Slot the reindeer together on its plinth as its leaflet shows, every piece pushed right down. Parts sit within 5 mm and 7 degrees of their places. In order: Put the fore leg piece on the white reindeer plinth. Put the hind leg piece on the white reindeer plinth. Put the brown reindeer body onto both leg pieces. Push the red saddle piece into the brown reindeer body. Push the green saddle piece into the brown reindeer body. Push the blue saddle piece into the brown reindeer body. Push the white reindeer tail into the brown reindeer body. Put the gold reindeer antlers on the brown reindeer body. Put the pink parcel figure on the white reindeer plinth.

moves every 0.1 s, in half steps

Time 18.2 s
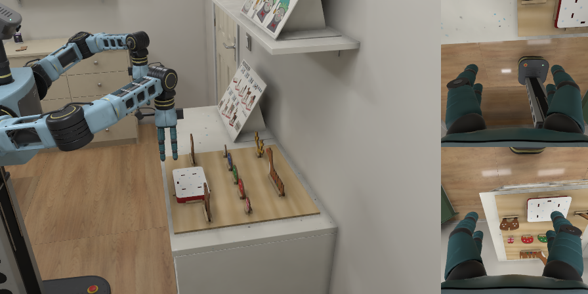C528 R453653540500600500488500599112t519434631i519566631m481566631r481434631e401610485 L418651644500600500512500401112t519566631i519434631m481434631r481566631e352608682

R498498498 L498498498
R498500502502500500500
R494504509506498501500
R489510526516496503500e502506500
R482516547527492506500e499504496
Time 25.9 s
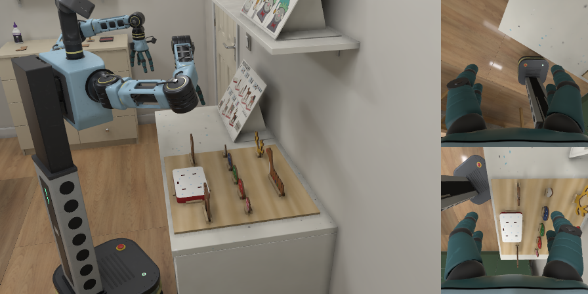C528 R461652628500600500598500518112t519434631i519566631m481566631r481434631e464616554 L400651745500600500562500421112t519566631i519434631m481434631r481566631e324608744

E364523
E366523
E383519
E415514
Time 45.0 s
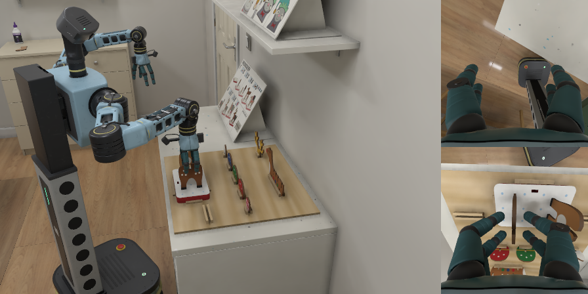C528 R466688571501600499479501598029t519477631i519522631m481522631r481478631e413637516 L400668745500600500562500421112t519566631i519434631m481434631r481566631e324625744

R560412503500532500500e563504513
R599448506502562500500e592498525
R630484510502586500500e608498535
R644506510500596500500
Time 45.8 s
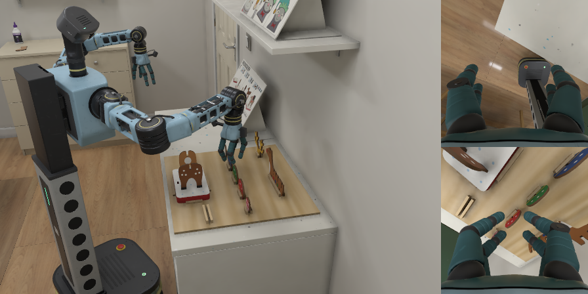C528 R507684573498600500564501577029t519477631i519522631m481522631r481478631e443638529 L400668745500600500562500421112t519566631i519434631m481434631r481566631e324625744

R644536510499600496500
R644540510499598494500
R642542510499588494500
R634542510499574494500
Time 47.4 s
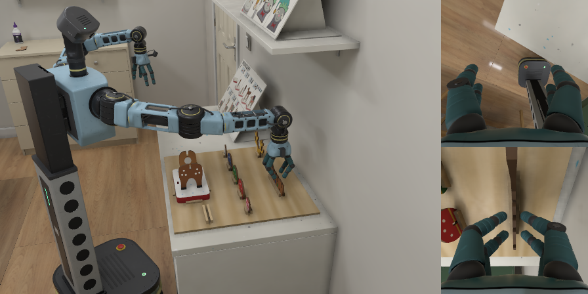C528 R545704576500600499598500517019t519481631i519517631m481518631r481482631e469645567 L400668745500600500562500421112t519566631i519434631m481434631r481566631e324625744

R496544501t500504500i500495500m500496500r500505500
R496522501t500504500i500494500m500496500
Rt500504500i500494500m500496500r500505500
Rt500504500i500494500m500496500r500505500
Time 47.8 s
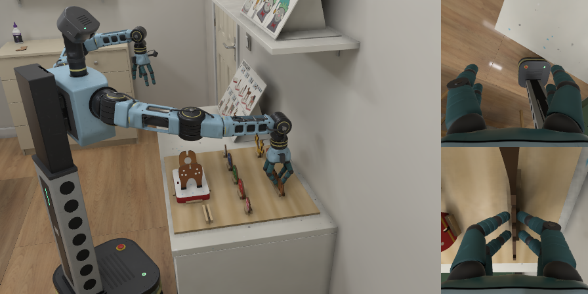C528 R545709576500600499598500517008t519486631i519510631m481514631r481487631e469648568 L400668745500600500562500421112t519566631i519434631m481434631r481566631e324625744

Rt500504500i500494499m500496500r500505500
Rt500504500i500495499m500496500r500505500
Rt500505500i500499499m500496500r500499500
Rt500499500m500496501r500499500
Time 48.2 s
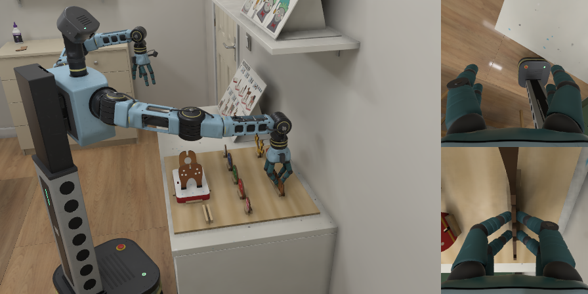C528 R545709576500600499598500517003t519490631i519509632m481510631r481489631e469647568 L400668745500600500562500421112t519566631i519434631m481434631r481566631e324625744

Rm500498501
R496494499t500510496i500484493m500487494r500516493
R496472499t500521489i500472483m500475484r500530483
R494442499t500526485i500464474m500466474r500538474
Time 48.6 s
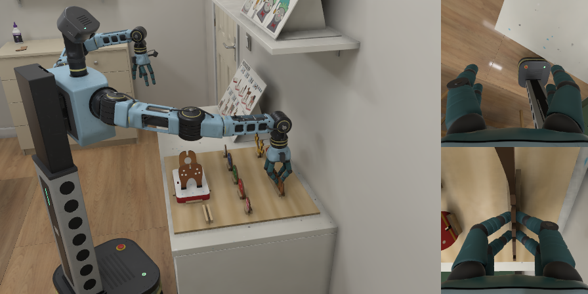C528 R545707576500600499598500517000t519491630i519507631m481507631r481491631e469647567 L400668745500600500562500421112t519566631i519434631m481434631r481566631e324625744

R486404501i500464473r500536474
R472380503r500535475e489456451
R440378503
R407390503
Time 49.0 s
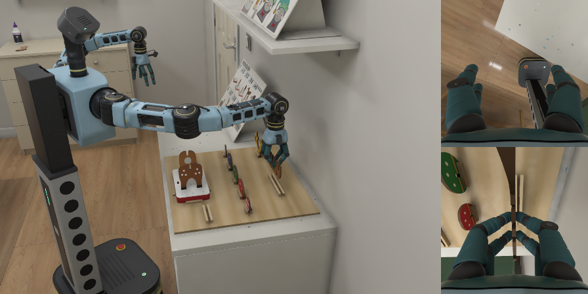C528 R540688577501600499598499517000t519491630i519507631m481507630r481492631e466641559 L400668745500600500562500421112t519566631i519434631m481434631r481566631e324625744

R376412503
R360428504
R350442506
R347452506
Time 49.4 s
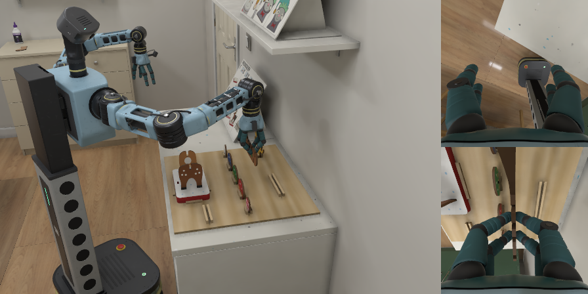C528 R518677577502600499598498517000t519491630i519507631m481507630r481492631e455639540 L400667745500600500562500421112t519566631i519434631m481434631r481566631e324625744

R345462507
R344472505
R342480505
R342488505
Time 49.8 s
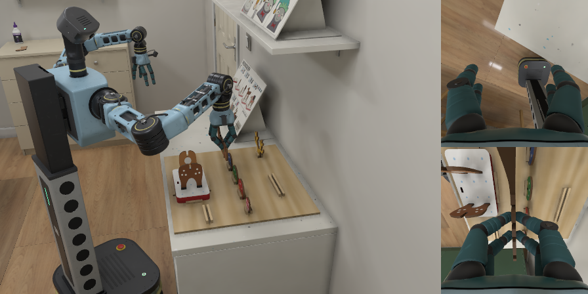C528 R493672578503600499598498517000t519491630i519507631m481507630r481492631e441638528 L400668745500600500562500421112t519566631i519434631m481434631r481566631e324625744

R342494505e417506450
R349500506e421510460
R373514505e429512467
R403526504e445510478
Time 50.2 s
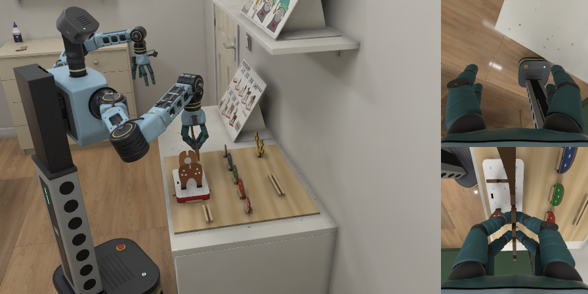C528 R469673579502600499598498517000t519491630i519507631m481507630r481492631e428639520 L399668745500600500562500421112t519566631i519434631m481434631r481566631e324625744

R442524503
hold
hold
hold
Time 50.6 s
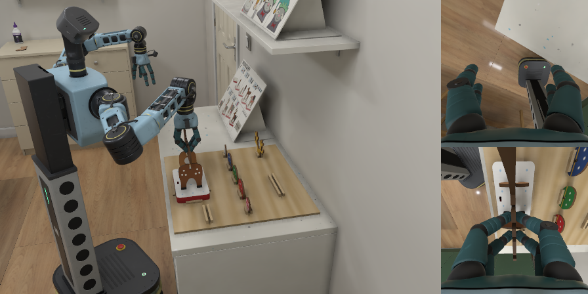C528 R464675580501600499598499517000t519491630i519507631m481507630r481492631e423640518 L400668745500600500562500421112t519566631i519434631m481434631r481566631e324625744

hold
hold
R498502498502500502500
R500504498505500503500
R500508498
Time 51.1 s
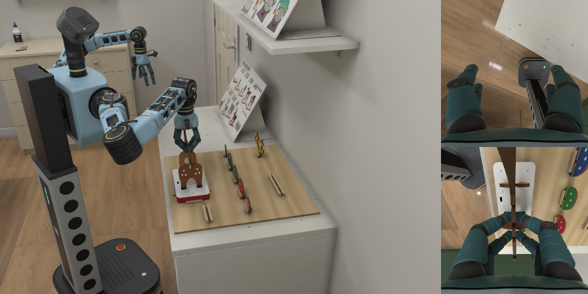C528 R464676580500600500598500517000t519491630i519507631m481507630r481492631e423640518 L400668745500600500562500421112t519566631i519434631m481434631r481566631e324625744

R500514498
R498522498
R498530498
R498536500
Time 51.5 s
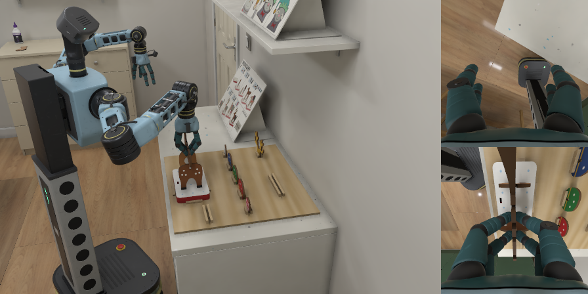C528 R464679579499600501598501517000t519491630i519507631m481507630r481492631e421640518 L400668745500600500562500421112t519566631i519434631m481434631r481566631e324625744

R498540500
R496538501t500523486i500464472m500468476
R498534498
R498528498
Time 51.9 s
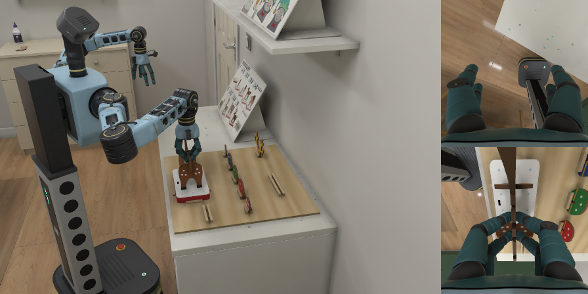C528 R464686580499600501598501517000t519491630i519507631m481507630r481492631e420639518 L400668745500600500562500421112t519566631i519434631m481434631r481566631e324625744

R498520498
R498512500
R498504500
hold
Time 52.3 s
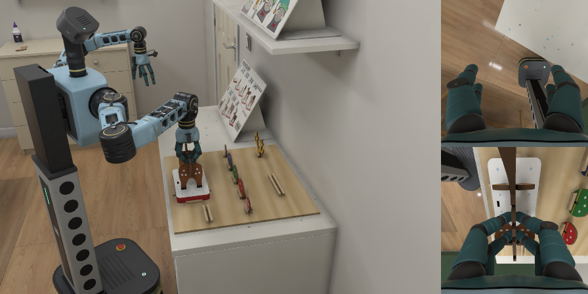C528 R464688580499600501598501517000t519491630i519507631m481507630r481492631e420639517 L400668745500600500562500421112t519566631i519434631m481434631r481566631e324625744

hold
R498504498t500518491i500471481m500474484r500528483
Rt500506497i500489495m500491495r500510495
R498504498500500500500t500499500i500501500m500501500r500499500
R498502498t500497500i500503500m500503500r500497500
R498500498t500495500i500505500m500505500r500495500
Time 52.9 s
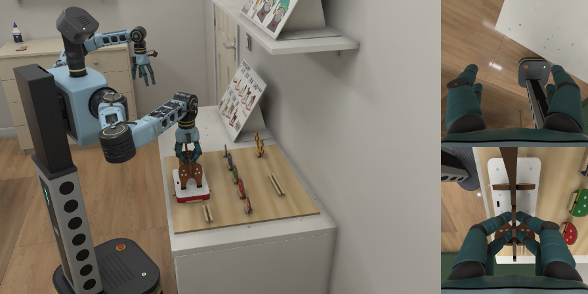C528 R464688580499600501599501517004t519489630i519509631m481510631r481490631e420638517 L400668745500600500562500421112t519566631i519434631m481434631r481566631e324625744

R498492498t500489500i500512500m500512500r500489500
R498466498
R502438498t500495501i500508500m500507500r500493500e515508505
R527416493i500503500e534510510
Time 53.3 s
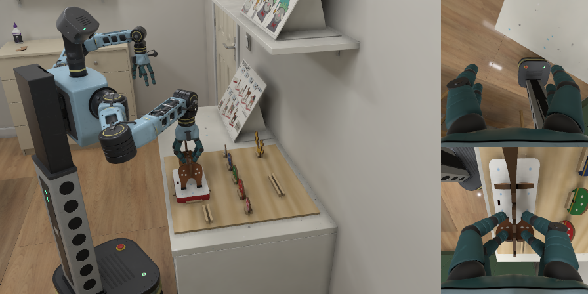C528 R464684579499600501598501517024t519479631i519520631m481520631r481480631e420639518 L400668745500600500562500421112t519566631i519434631m481434631r481566631e324625744

R558414483
R598448471
R625496462498500498500
R637544458
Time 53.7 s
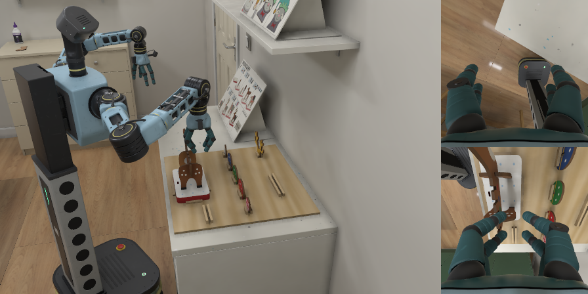C528 R478674576499600501598501517025t519480631i519521631m481521631r481479631e429639520 L400668745500600500562500421112t519566631i519434631m481434631r481566631e324624744

R636574456
R630592457
R623596461
R604590466
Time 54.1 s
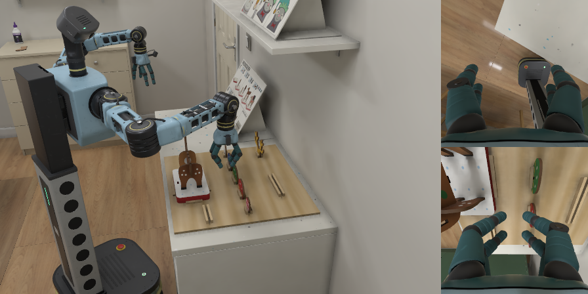C528 R500688569498600501599502517025t519480631i519521631m481521631r481479631e438638525 L400668745500600500562500421112t519566631i519434631m481434631r481566631e324624744

R580576473
R550550483
hold
hold
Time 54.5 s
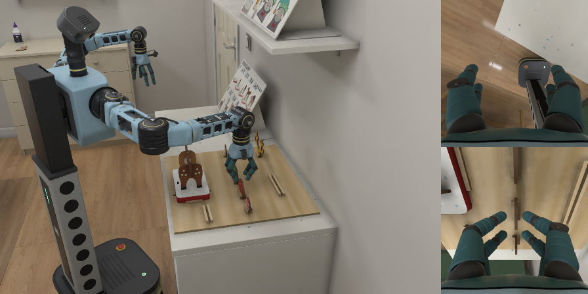C528 R511698566499600500599501517025t519480631i519521631m481521631r481479631e444639529 L400668745500600500562500421112t519566631i519434631m481434631r481566631e324624744

hold
hold
hold
R500514500t500505500i500495500m500496500r500505500
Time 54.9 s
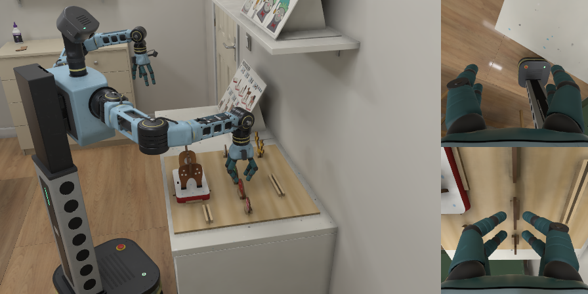C528 R511698566500600500599500517025t519480631i519521631m481521631r481479631e444639529 L400668745500600500562500421112t519566631i519434631m481434631r481566631e324624744

R500530500500498498500
R500540500t500506500i500495500m500496500
R500540500t500506500i500495500m500496500r500505500
R498526500t500506500i500495500m500496500r500505500
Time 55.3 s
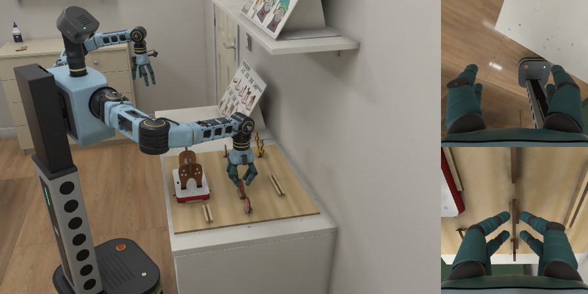C528 R511704566500600500598500518012t519487631i519515631m481516631r481484631e444639530 L400668745500600500562500421112t519566631i519434631m481434631r481566631e324624744

R498514500t500506500i500495500m500496500
Rt500506500i500495500m500496500r500505500
Rt500505500i500495500m500496500r500505500
Rt500500499i500500499m500496500r500505500
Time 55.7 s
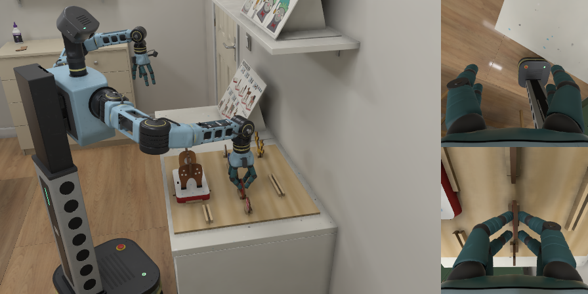C528 R511706566501600500598499518003t519492632i519511632m481512631r481490631e444639530 L400668745500600500562500421112t519566631i519434631m481434631r481566631e324624744

Ri500500499m500496500r500505500
Rt500502499i500497499m500500499r500501500
R498494500t500512495i500483493m500487494r500513493
R498470500t500521489i500470483m500473484r500526483
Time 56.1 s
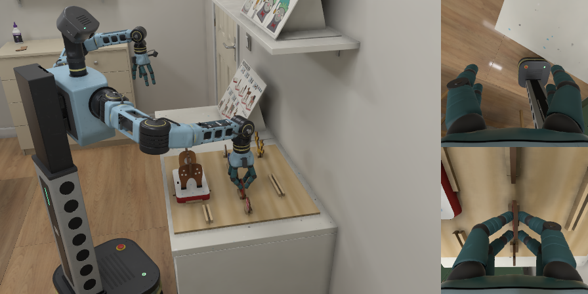C528 R512706566500600500598500518002t519493631i519511631m481511631r481492631e444639530 L400668745500600500562500421112t519566631i519434631m481434631r481566631e324624744

R496442501500498500500t500526484i500463474m500465475r500534474
R492408501500480500500i500463474m500466476r500533476
R485386505498456500500
R468378514498430500500e495498495
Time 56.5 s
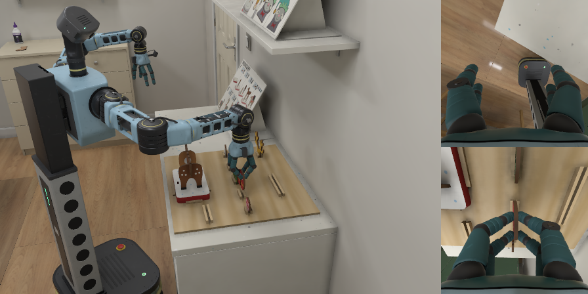C528 R511693566501600500596499527000t519494630i519510631m481509630r481494630e443638529 L400668745500600500562500421112t519566631i519434631m481434631r481566631e324624744

R449382524498412500500e490502492
R429398534498402502500
R410414541498396502500
R397430548498396502500
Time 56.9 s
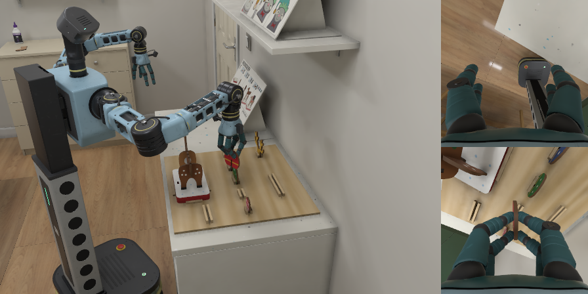C528 R501676571501600500569499572000t519494630i519510631m481509630r481494630e440638527 L400668745500600500562500421112t519566631i519434631m481434631r481566631e324625744

R389440549498394502500
R386454552498396502500
R382466555499398504500
R378480555499408504500e490508492
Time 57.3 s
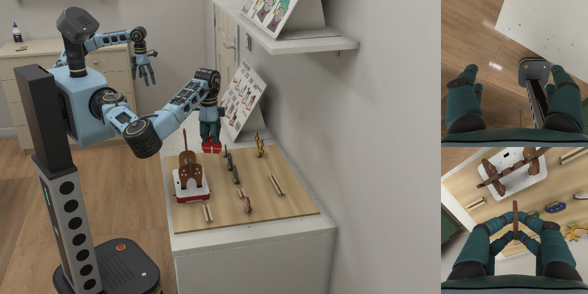C528 R483667579502600499517500599000t519494630i519510631m481509630r481494630e436638524 L400668745500600500562500421112t519566631i519434631m481434631r481566631e324625744

R380492555501424504500
R397508546501450504500
R421522535
R451520521
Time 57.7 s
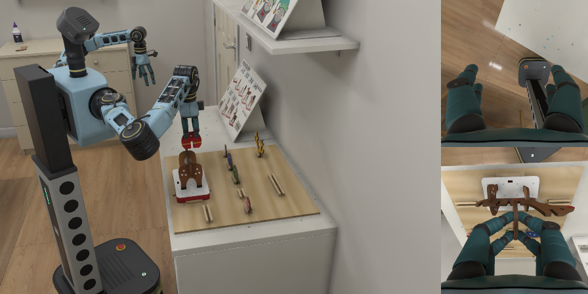C528 R466667587502600499483501599000t519494630i519510631m481509630r481494630e434639523 L400668745500600500562500421112t519566631i519434631m481434631r481566631e324625744

hold
R490504502
hold
hold
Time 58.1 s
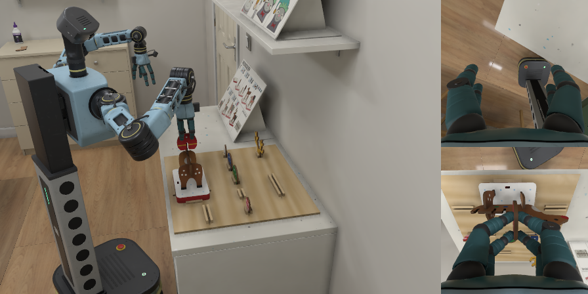C528 R463669589500600499482501598000t519494630i519510631m481509630r481494630e434639523 L400668745500600500562500421112t519566631i519434631m481434631r481566631e324625744

hold
R498502498507498503500
R499504496511498504500
R499508496511498504500
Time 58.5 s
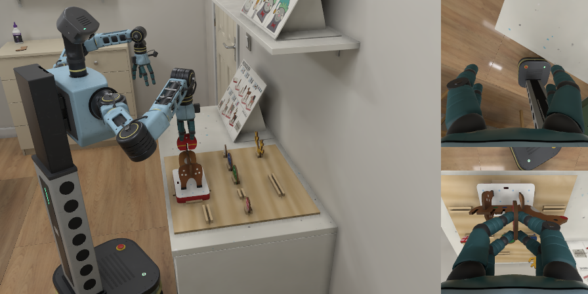C528 R463670588499600503481497598000t519494630i519510631m481509630r481494630e432640522 L400668745500600500562500421112t519566631i519434631m481434631r481566631e324625744

R499514496
R498524498t500524485m500466476
R498534498
R498540500
